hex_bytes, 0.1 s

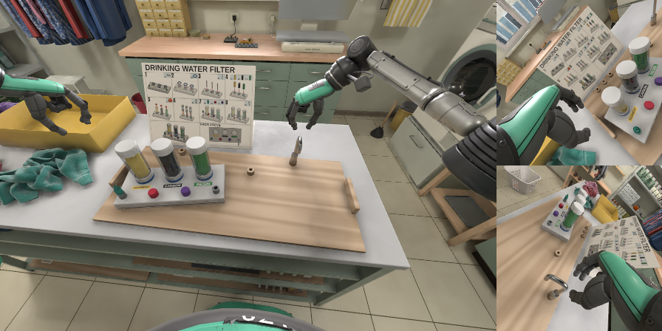R 164 346 489, 0 100 0, -99 0 12, 26, tips 15 26 125, 24 67 125, 7 67 125, -10 40 66, -22 39 60. L -442 278 398, 0 100 -1, -45 0 -89, 40, tips 15 -19 124, 23 -74 125, 7 -74 125, -10 -40 66, -22 -39 60. Base. Head 7 45. Camera 1392, 0 74 68, 100 1 0

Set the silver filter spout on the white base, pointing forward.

800800800800800800BC68008008008008008008008008008008008008008008006E181D7BF7FC7FE88B957800800800800800800800800800800800800800800800800800800800800
